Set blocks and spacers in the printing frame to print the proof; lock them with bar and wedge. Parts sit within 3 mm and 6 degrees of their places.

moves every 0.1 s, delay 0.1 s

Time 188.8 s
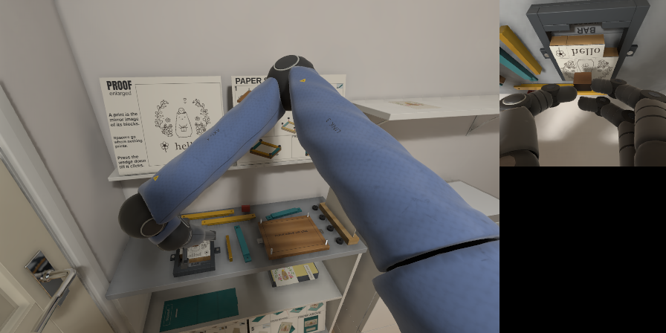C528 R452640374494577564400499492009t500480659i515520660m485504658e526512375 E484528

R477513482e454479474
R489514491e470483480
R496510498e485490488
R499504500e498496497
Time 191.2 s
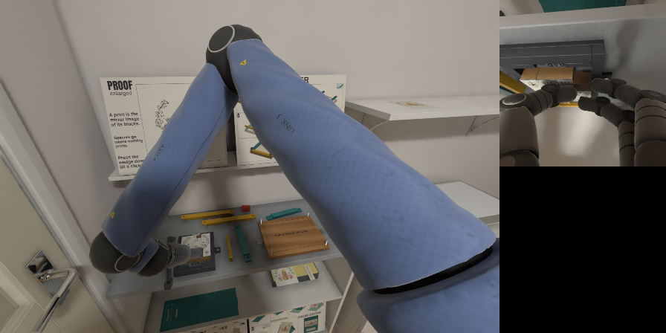C528 R444651369496576565400500494009t500480659i515520660m485504658e496501358 E484528

hold
Rt500503498i500496499
Rt500501500i500499500
Rt500499500i500501500m500502500
Rt500497500i500503500m500503500
Rt500496500i500504500m500505500
Rt500493500i500507500m500511501
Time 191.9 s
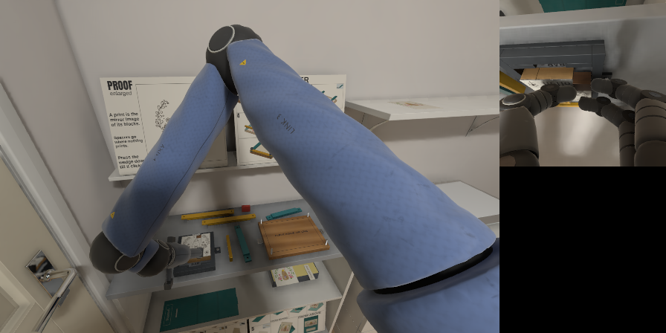C528 R444651369496576565400500494012t500479659i515521661m485505658e496501358 E484528

Rt500495500m500517502
Rt500498500i500501500m500515502
Rt500500499m500510501
R499498499t500506500i500496500m500499501
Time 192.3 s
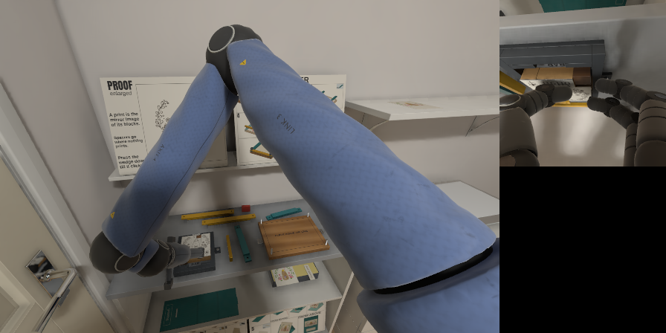C528 R444651369496576565400500494028t500473659i515527661m485520660e496501358 E484528

R500492498i500494499
R502485497499500499500t500505500e508488498
R511480500494500498500t500501499i500499499m500499499e528475500
R521479504489498498500t500502498i500498499m500498498e555473510
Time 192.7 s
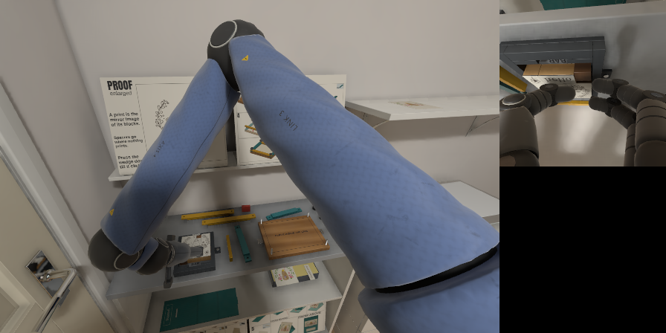C528 R445649368496577564400501494020t500478659i515522660m485520660e498498357 E484528

R529482508485497498500t500499499i500499500m500499499e572474514
R534488511483496498500t500500499i500498500m500498500e574475510
R534493513482496497500t500502499i500497499m500497499e577485512
R534494514481496497500t500499501i500500501m500501501e580498516
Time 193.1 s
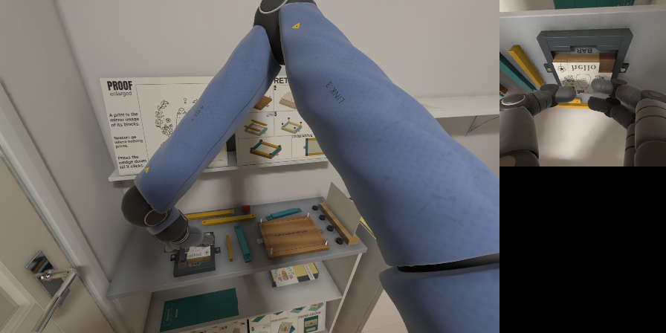C528 R456642371497587548401503490018t500479657i515520659m485518659e522486361 E484528

R537497515479496497500t500500502i500500501e581507516
R539498516479495498500e577511513
R538501515479495498500e571521514
R535504514481496498500e565538519
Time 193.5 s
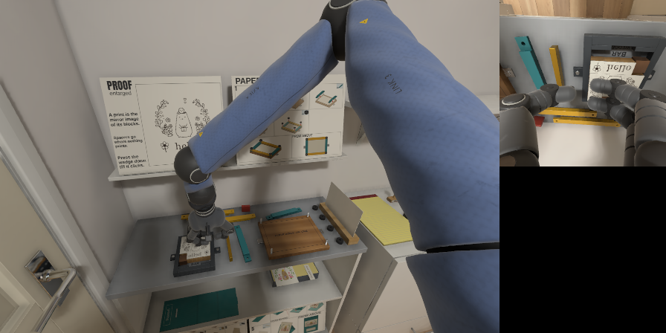C528 R471641377499598522402503482018t500479659i515520660m485519660e554486366 E484528

R527509511485497499500e550543519
R515513506492499499500e528535515
R504510501497500499500e509523510
R500505498
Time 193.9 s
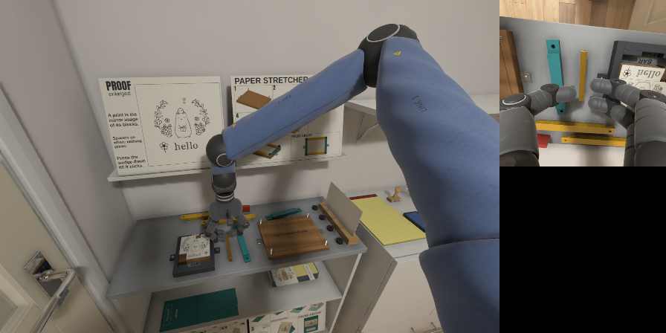C528 R482645381499600501403499477018t500479659i515520660m485519660e574500372 E484528

hold
hold
hold
hold
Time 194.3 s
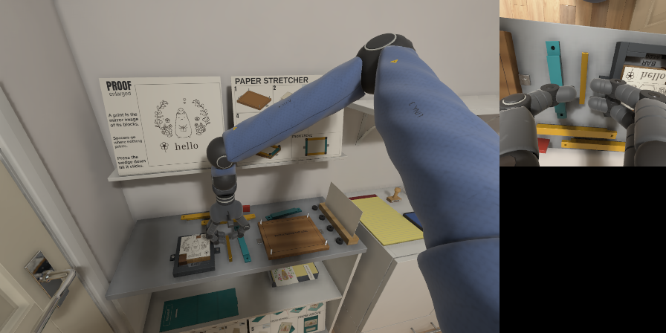C528 R483647381500600500403500477018t500479659i515520660m485519660e575503374 E484528

hold
R499498499
R499498500
hold
R499499499
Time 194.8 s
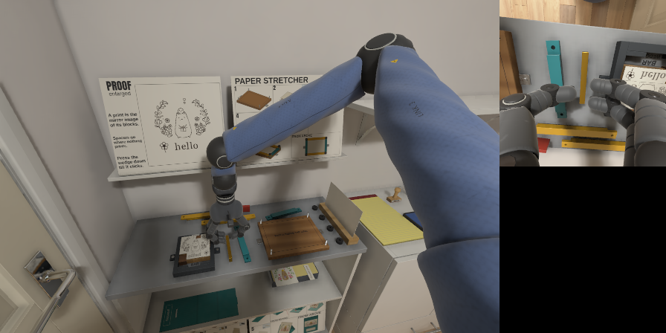C528 R483647381500600500403500477018t500479659i515520660m485519660e575503374 E484528

hold
hold
R499504498
R499509498
R499514498500499500500
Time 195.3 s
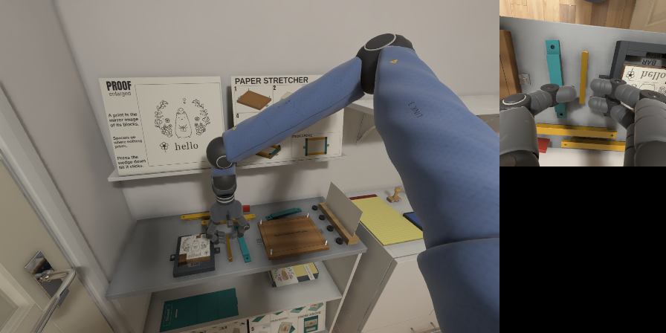C528 R483647381500600500403500477018t500479659i515520660m485519660e575503374 E484528

R499515499
R499514499
R499511499
R499507498501500500500
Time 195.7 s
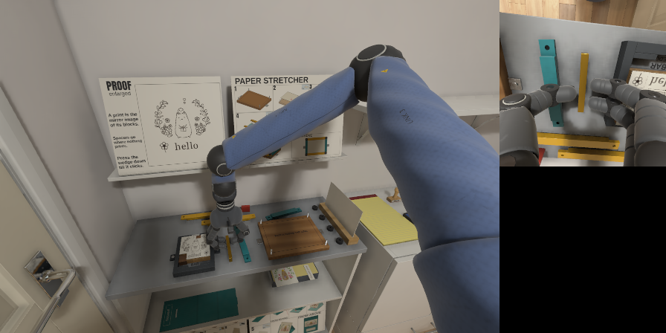C528 R482654381500600500403500477018t500479659i515520660m485519660e573508376 E484528

R500504498
R500502499
hold
hold
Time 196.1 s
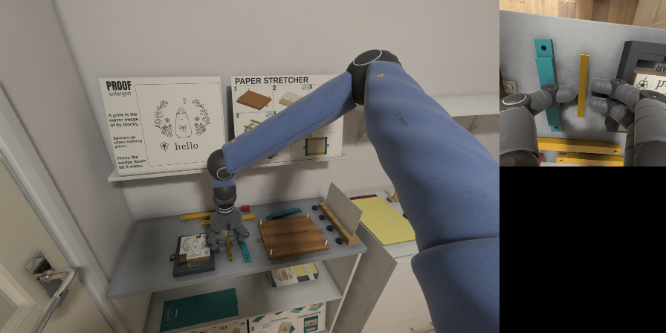C528 R482657381500600500403500476018t500479659i515520660m485519660e573510377 E484528

hold
hold
hold
R500498498
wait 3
Rt500505500i500495500m500495500
hold
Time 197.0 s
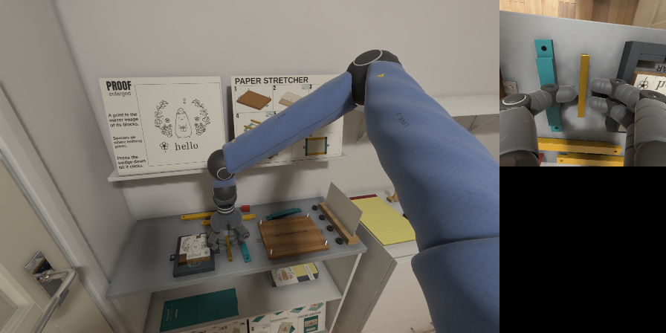C528 R483657380500600500403500477018t500479659i515520660m485519660e573510377 E484528

R499500498t500505500i500495500m500495500
Rt500504500i500495500m500495500
Rt500504500i500495500m500495500
Rt500498500i500495500m500495500
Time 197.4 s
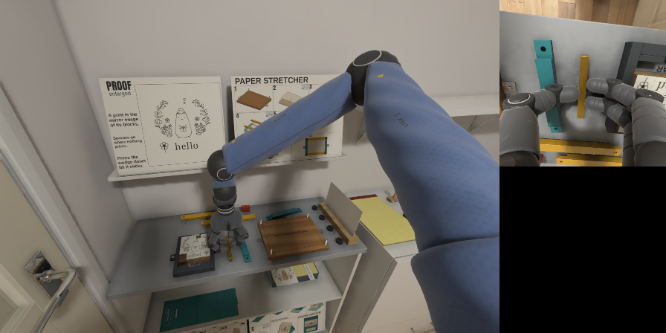C528 R483657380500600500403500477007t500485659i515514660m485514660e573510377 E484528

Rt500501498i500498499m500498499
Rt500503497i500498498m500498498
Rt500505497i500498498m500498498
R500499499m500498499
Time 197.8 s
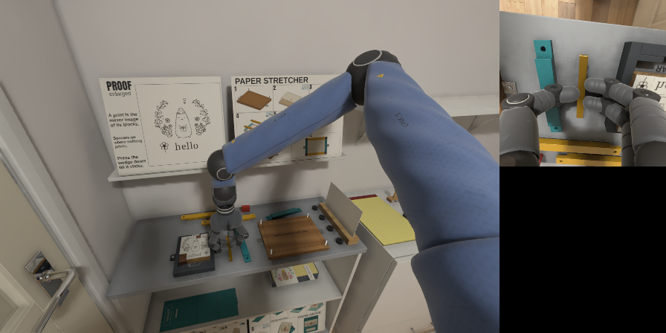C528 R482657380500600500403500477005t500484659i515512660m485511660e573510377 E484528

Rt500504499e499498499
hold
Ri500497499m500497499
hold
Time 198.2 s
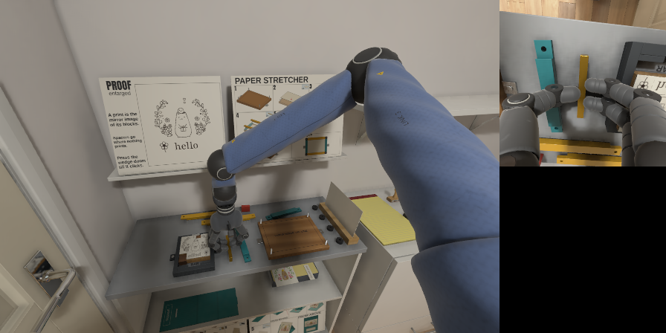C528 R483656380500600500403500477005t500485659i515512660m485512660e572508377 E484528

Rt500505498i500496499m500496498
hold
Rt500506497i500495498m500495497
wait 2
R499497499t500507496i500494497m500493497
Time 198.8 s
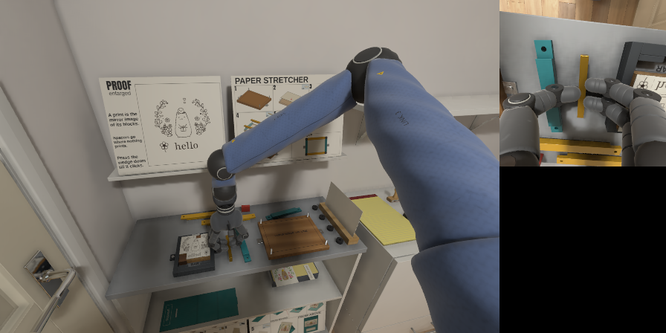C528 R483656380500600500403500477004t500485659i515512660m485512660e572508377 E484528

R499493499
R499488499t500509495i500493496m500492496
R499484498500498500500
R495479496500493500500
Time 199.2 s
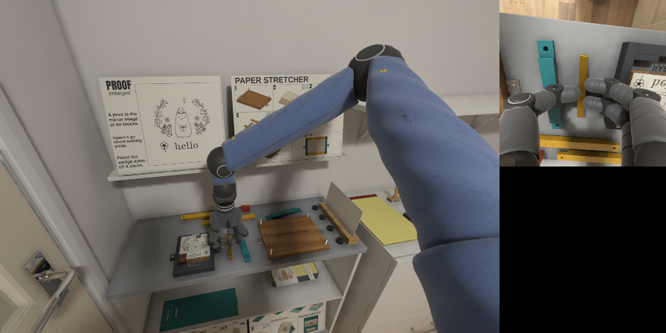C528 R482654380500600500403500476004t500485659i515512660m485512661e573507376 E484528

R490476493500486500500
R485479489500477500500e490484494
R481483487500471501500e485484494
R479488486500468501500
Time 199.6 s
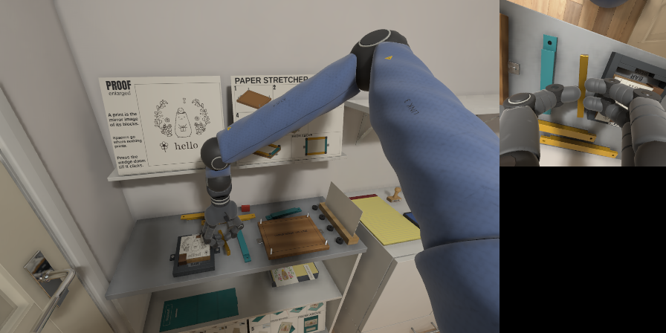C528 R478645377499600500412499452004t500485660i515512660m485512661e571501373 E484528

R478491486501467501500
R479494485501467501500e480492497
R479495486501468501500e480493497
R479496486501468501500e479493497
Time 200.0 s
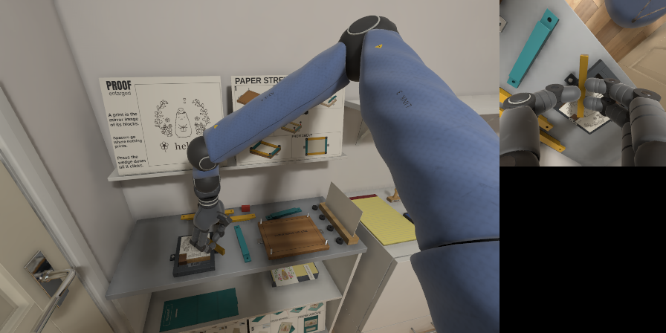C528 R469643371498600500446499416004t500485660i515512660m485512661e563496371 E484528

R479497486501467501500e479494497
R479498485501467501500e479495497
R480499486501469501500e480497497
R483501488501474501500e483499498
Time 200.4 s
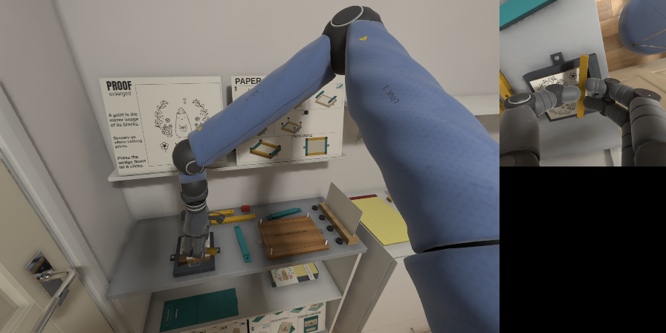C528 R460642366496600500492499400004t500485660i515512660m485512661e553492370 E484528

R487503490501479501500e486502500
R491507493500487501500e490505502
R495509496500493500500e493508504
Re497507503
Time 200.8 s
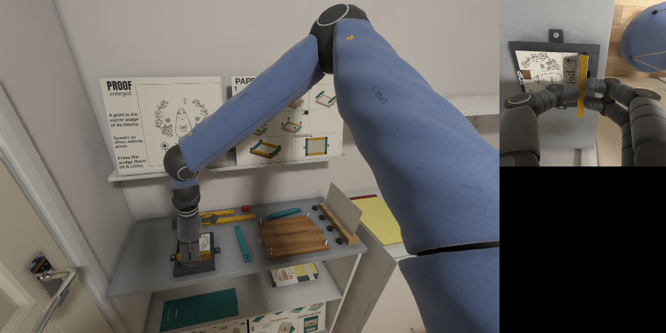C528 R456645362495600499518500402004t500485660i515512660m485512661e547491369 E484528

R499500499
hold
hold
R500499498501500501500
R499500498503500501500
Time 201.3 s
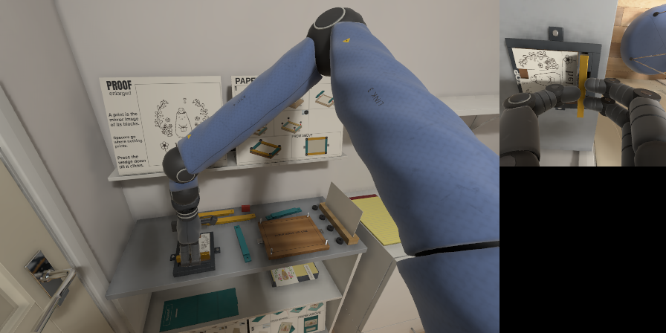C528 R455646362496600499520500402004t500485660i515512660m485512661e545493369 E484528

R499501498504500500500
R499502498
R499503498
R500503499
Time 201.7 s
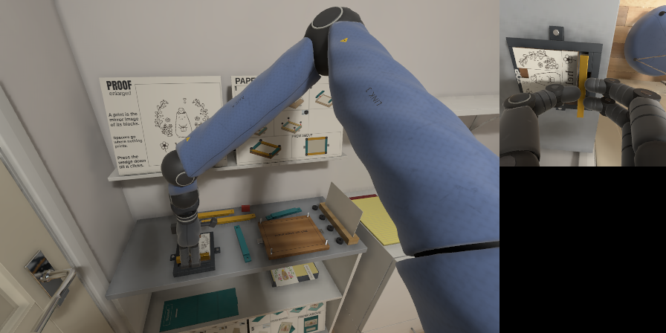C528 R455647362495600503520504402004t500485660i515512660m485512661e544493369 E484528

R500502499
R500502499
R499502499
R499502501
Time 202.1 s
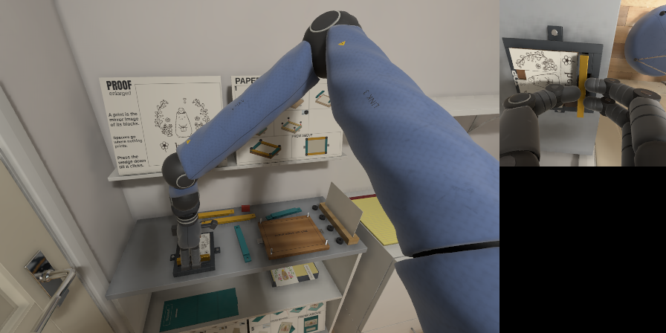C528 R455649362495600503520504402004t500485660i515512660m485512661e544494370 E484528

R500502501
R501500501
R501500500500500499500
R499500499501500496500t500509494i500494497e485498497
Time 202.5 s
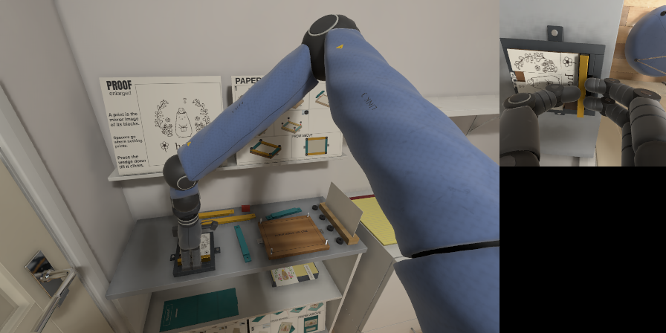C528 R455650363495600503520504402004t500485660i515512660m485512661e544495371 E484528

R498501499501500495500e481498497
R498501500
R500501501
R500501501
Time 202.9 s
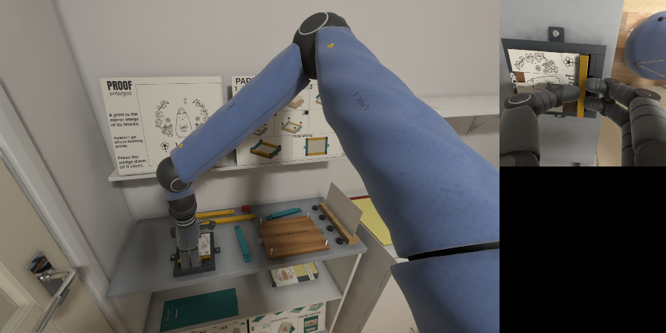C528 R455652363500600504520504402004t500485660i515512660m485512661e539495370 E484528

R499501500
R499497499
hold
hold
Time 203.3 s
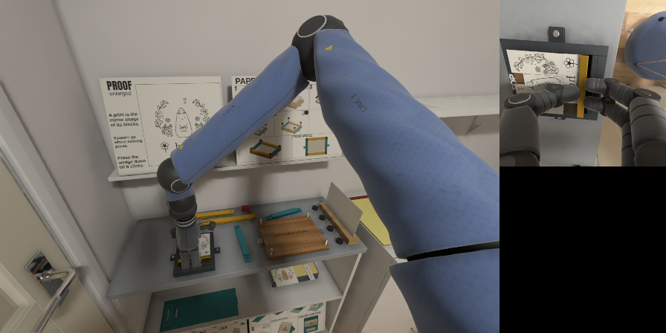C528 R455652363500600504520504402004t500485660i515512660m485512661e538495370 E484528

hold
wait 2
R499499499
R499500499
R500501499
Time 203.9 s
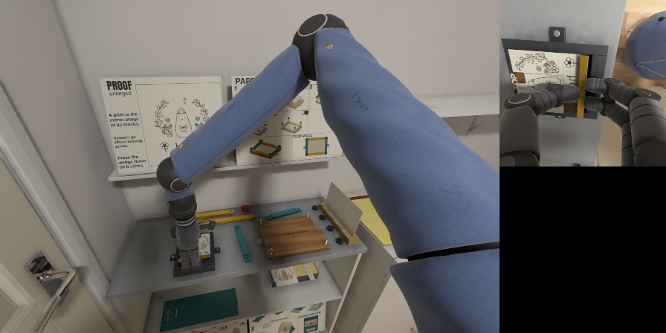C528 R455652364500600504520504402004t500485660i515512660m485512661e538495370 E484528

R500502499501500500500
hold
hold
R499499499
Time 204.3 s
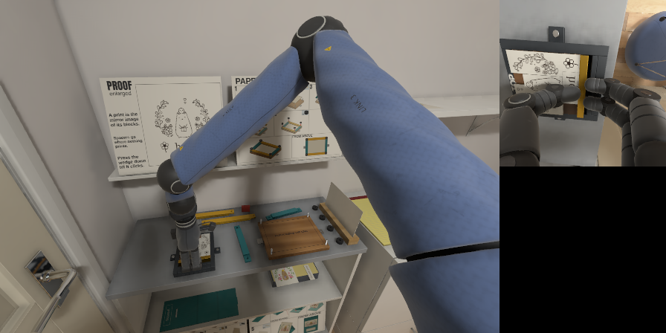C528 R455653364500600504520504402004t500485660i515512660m485512661e538496370 E484528

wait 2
Rt500505497i500497499m500496498
Rt500500499i500499500m500499500
Rt500498500i500502500m500502500
R499498499t500497500i500503500m500503500
Rt500496500i500505500m500505500
hold
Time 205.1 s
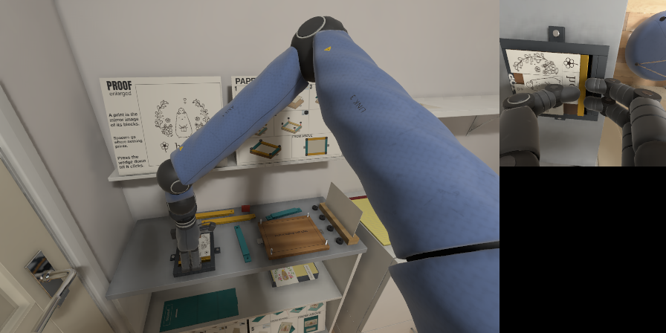C528 R455653364500600504520504402007t500484659i515513661m485513661e538496370 E484528

R500499499
Rm500501499
Rt500500499i500500499
hold
R500495499t500493500i500508500m500508500
R500487499500499500500t500484500i500516500m500516500
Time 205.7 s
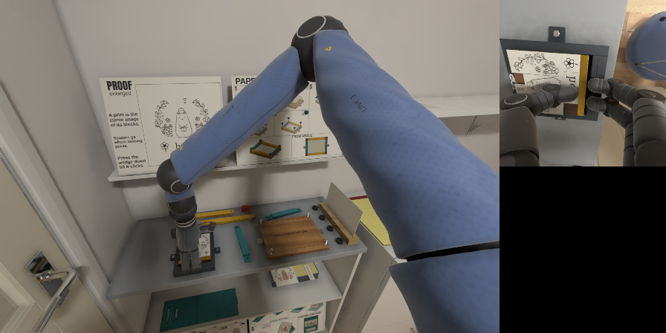C528 R455653364500600504520504402013t500481658i515516660m485517660e538496370 E484528

R504481503502494500500t500484501i500516500m500516500
R512478510506486499500
R519481517510478498500e518485494
R523487523512473497500t500499500e523494499
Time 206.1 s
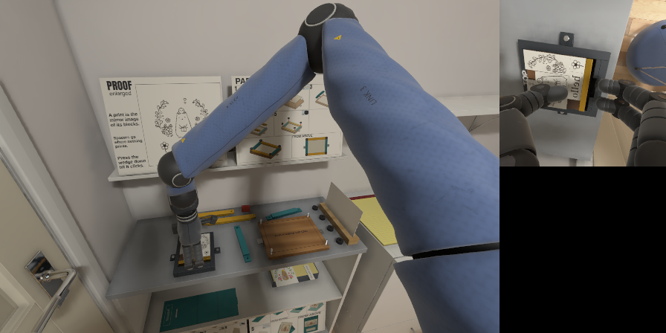C528 R458646366499600508530508405044t500465659i515532660m485532660e542490367 E484528

R526493525513471496500e527505505
R526495526514471494500e534519513
R526497525515471493500e536526515
R526498526515472491500e534527514
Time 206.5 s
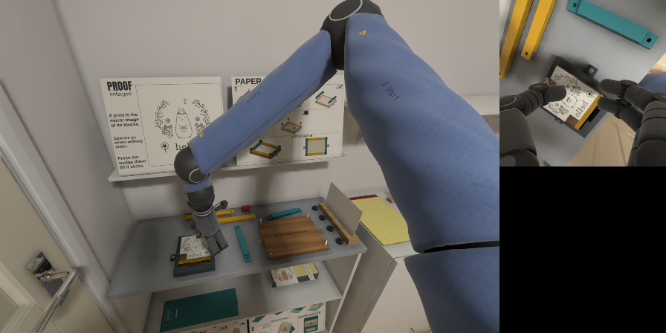C528 R468643377497597525567521429047t500464659i515534660m485534660e554491369 E484528

R526498526516472490500e527518508
R526498528516472488500e526516506
R525497530516473487500e529519506
R526497534516474486500e535526508
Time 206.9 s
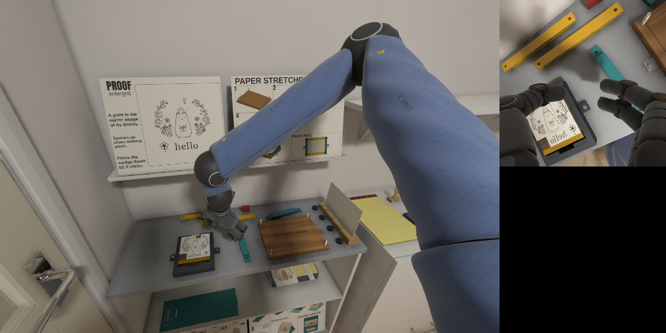C528 R479642390494590544593521469047t500464659i515534660m485534660e567499373 E484528

R526497540516476485500e538527507
R525497547515477485500e542532505
R522497552513481486500e545535504
R518497556511485488500
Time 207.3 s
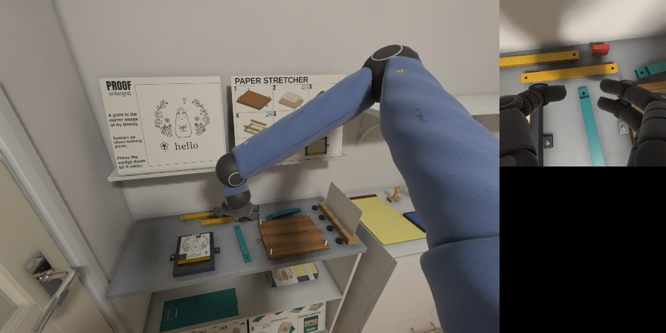C528 R490641408492580560600503509047t500464659i515534660m485534660e583509375 E484528

R512502552509489491500e530530502
R508507542507493494500e527536503
R505512527504496497500e520532503
R502514513
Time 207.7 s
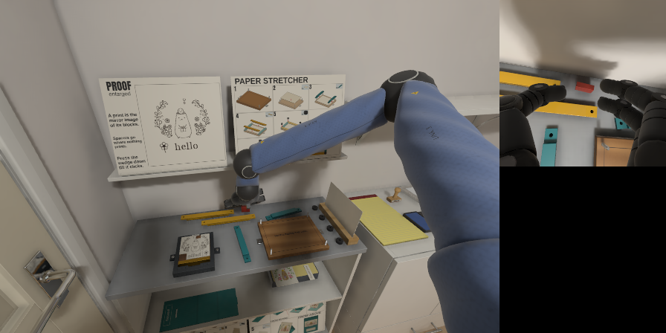C528 R496642430492573568596487526047t500464659i515534660m485534660e596522376 E484528

R499510504
hold
R499499499501500500500
hold
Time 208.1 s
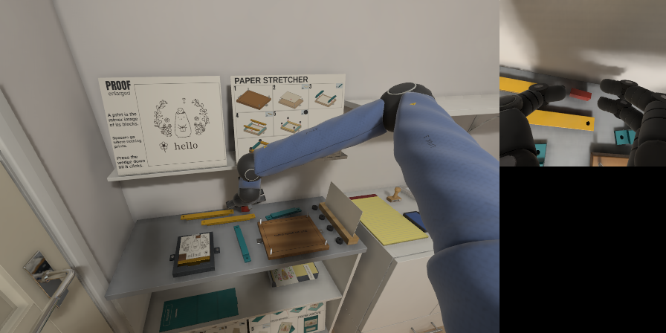C528 R497646434492572569595486527047t500464659i515534660m485534660e598527377 E484528

R499499498
R499501500
R499503504
R499507508
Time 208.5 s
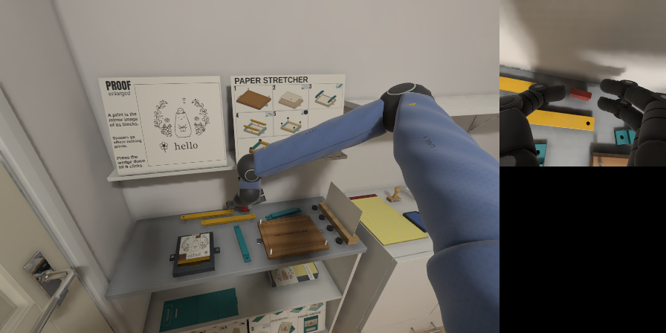C528 R496647434492572569595485527047t500464659i515534660m485534660e598527377 E484528

R499510508
R499511506
R499509503
R499507501
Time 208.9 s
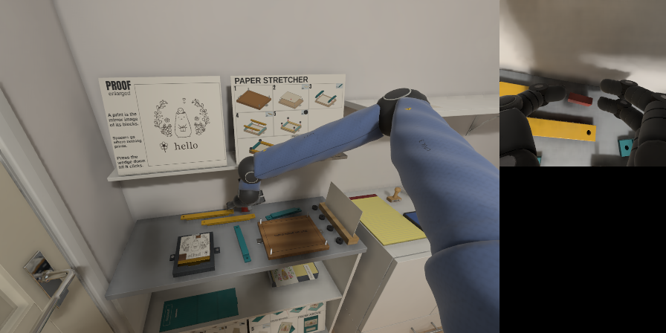C528 R496651437492572569595485527047t500464659i515534660m485534660e597530378 E484528

R499505499
hold
R500500499
R500499499
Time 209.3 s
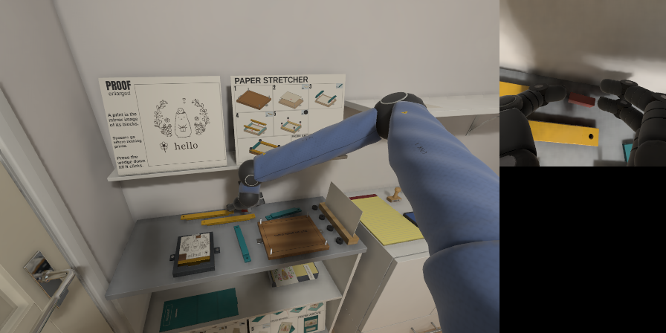C528 R496654438492572569595485527047t500464659i515534660m485534660e597532379 E484528

hold
hold
Rt500507499i500492500m500492500
R499498498t500511499i500488500m500488500
Rt500511500i500488500m500488500
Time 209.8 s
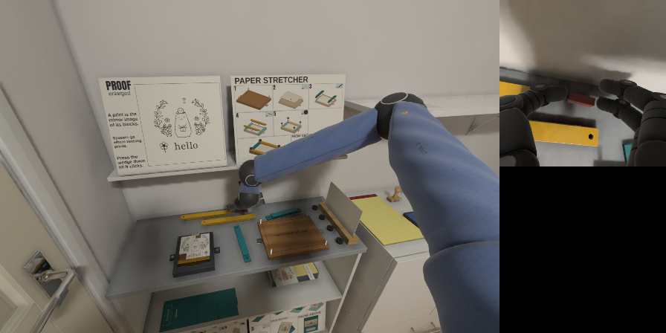C528 R496654438492572569595485527040t500468659i515530660m485530660e597533379 E484528

Rt500500499i500501500m500501500
Rt500501498i500503499m500499498
Rt500503497i500502499m500497497
hold
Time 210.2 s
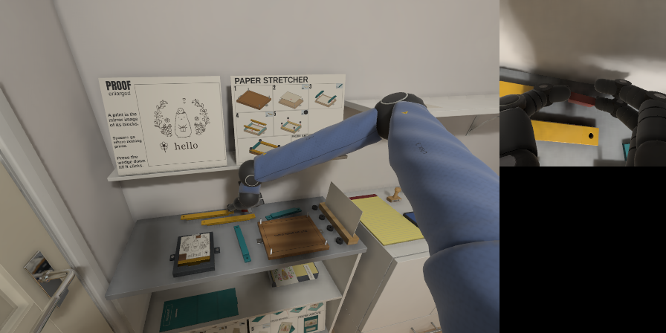C528 R496654438492572569595485527034t500471658i515526660m485529660e597532379 E484528

Rt500505499i500497499m500494498
Rt500505499i500497499
hold
hold
Ri500499500m500493498
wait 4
R499496498
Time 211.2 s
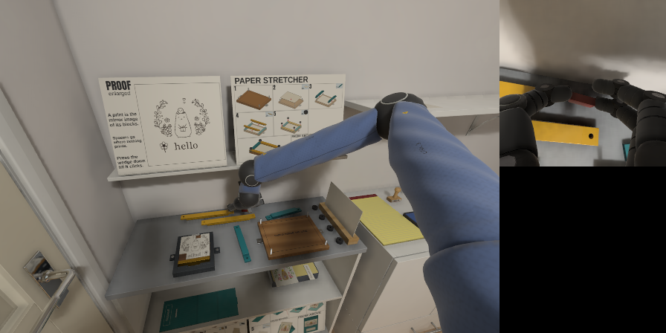C528 R496654438492572569595485527031t500473658i515523658m485529660e597532379 E484528

R499493498
R500489497
R500485496
R500479491
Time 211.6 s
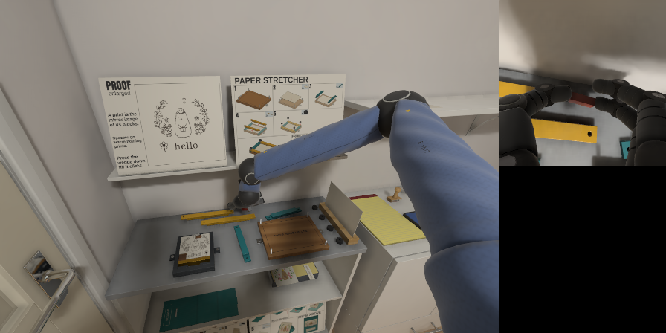C528 R496651437492572569595485527031t500473658i515523658m485529660e597531378 E484528

R497475484e501484496
R488476470500500500500e490482499
R478480457500500501500e475484503
R472487450e463485506
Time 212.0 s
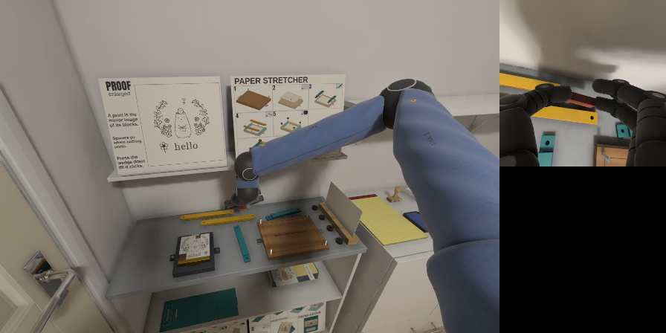C528 R493642428491572569595486527031t500473658i515523658m485529660e596525377 E484528

R469493448500499500500e453487507
R467496447500499500500e448489507
R467497447499499501500e445488504
R467497446499498501500e445491503
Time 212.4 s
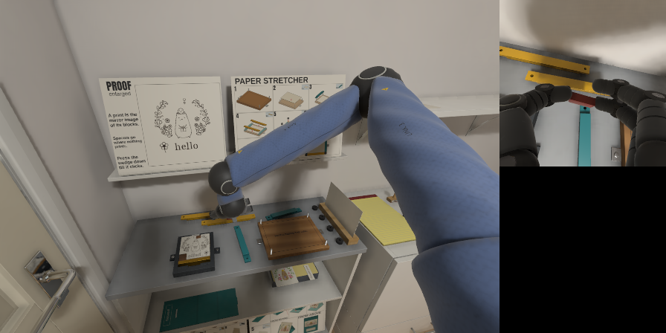C528 R481639406488571569595488529031t500473658i515523658m485528660e578518379 E484528

R467497446500498502500e445492502
R468497446500498503500e443492499
R468498447499497503500e443492495
R468498448499496503500
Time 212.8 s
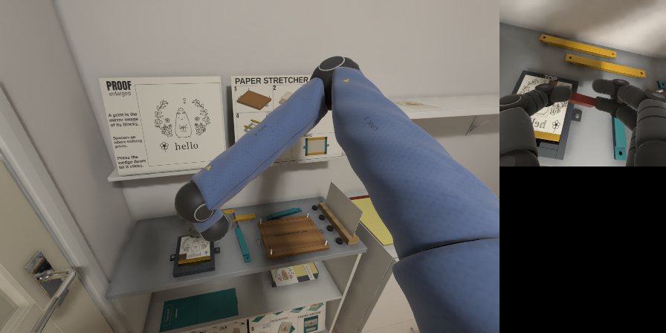C528 R468638384483571568594492532031t500473658i515523658m485528660e553513379 E484528

R469501451500496504500e443495491
R475506460500497503500e442488484
R482512471500498502500e445480479
R489514484e460481481
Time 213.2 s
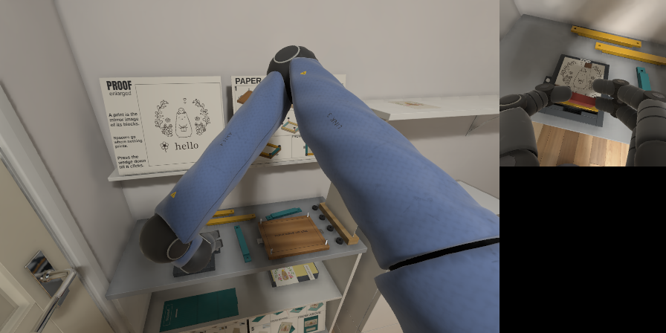C528 R457640366476570567593497537031t500473658i515523658m485528660e527508374 E484528

R495512495e477487487
R500507499e494494495
Re503498500
R500499499
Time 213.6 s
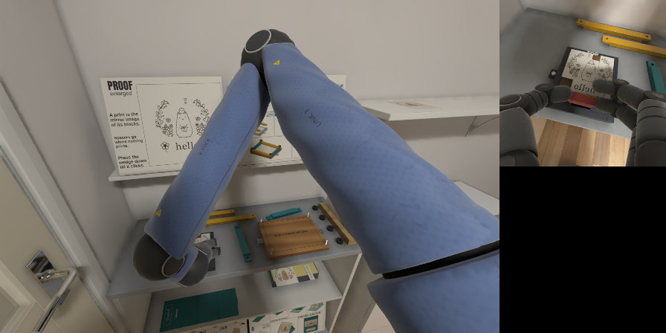C528 R455644364475570567593498537031t500473658i515523658m485528660e513502366 E484528

hold
hold
R499499498
R499500499500499501500
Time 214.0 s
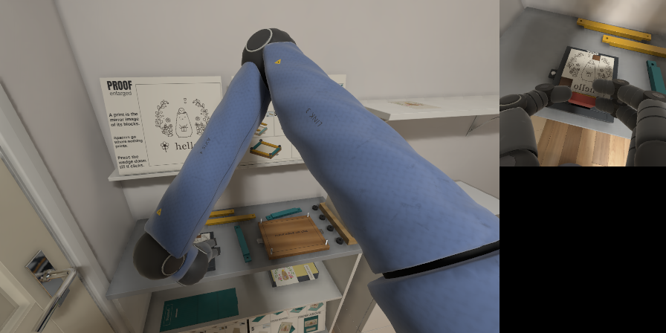C528 R455644364475570567593498537031t500473658i515523658m485528660e513501366 E484528

R499502500499499502500
R500504500
R500504499
R499504498
